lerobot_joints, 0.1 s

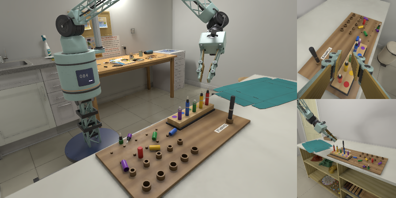R joints -32 62 73 -52 67 132, 941 275 199, 28 -68 -68, -94 -35 -3, 29. Torso joints 228. Base. Camera 1399 -447 440, -72 58 -39, 64 76 -5
{"j1.pos": -31.7, "j2.pos": 61.7, "j3.pos": 72.7, "j4.pos": -51.9, "j5.pos": 67.1, "j6.pos": 132.4, "grip.pos": 16, "t1.pos": 227.6, "forward.pos": 0.0, "left.pos": 0.0, "turn_left.pos": 0.0}

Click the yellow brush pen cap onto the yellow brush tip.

{"j1.pos": -27.7, "j2.pos": 62.0, "j3.pos": 69.8, "j4.pos": -46.9, "j5.pos": 69.8, "j6.pos": 132.8, "grip.pos": 16, "t1.pos": 227.4, "forward.pos": 0.0, "left.pos": 0.0, "turn_left.pos": 0.0}
